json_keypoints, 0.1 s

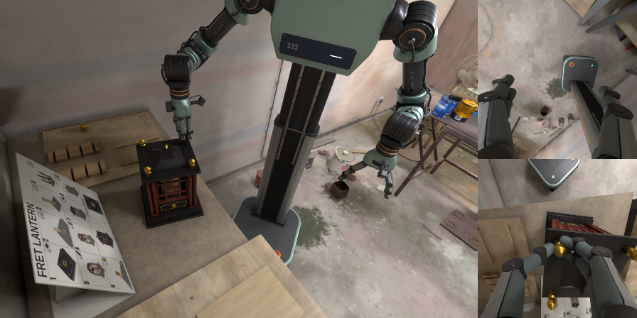R 372 -337 1094, 5 5 -100, 61 79 7, 8, tips 0 -12 145, 12 12 146, -12 13 146. L 270 286 1056, 0 0 -100, 0 -100 0, 126, tips 0 75 145, 12 -74 147, -12 -74 147. Base. Camera 1008 49 1669, -72 -20 -67, -36 93 11
{"right": {"points": [365.7, -342.6, 1214.1, 363.1, -347.4, 1093.4, 379.9, -325.6, 1095.3], "thumb": [0.0, -12.5, 144.7], "index": [11.5, 11.8, 146.0], "middle": [-11.5, 12.8, 146.4]}, "left": {"points": [270.2, 285.8, 1175.6, 269.7, 212.8, 1055.5, 270.1, 358.9, 1055.6], "thumb": [0.0, 75.1, 145.4], "index": [11.5, -74.1, 146.5], "middle": [-11.5, -74.1, 146.5]}, "base": [0.0, 0.0, 0.000]}

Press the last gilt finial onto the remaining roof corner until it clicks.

{"right": {"points": [364.9, -342.7, 1215.1, 358.5, -352.4, 1094.0, 383.0, -320.6, 1096.8], "thumb": [0.0, -21.5, 144.7], "index": [11.5, 20.8, 146.0], "middle": [-11.5, 20.8, 146.4]}, "left": {"points": [270.4, 285.4, 1175.4, 270.0, 212.6, 1055.3, 270.3, 358.7, 1055.5]}, "base": [0.0, -0.1, 0.000]}
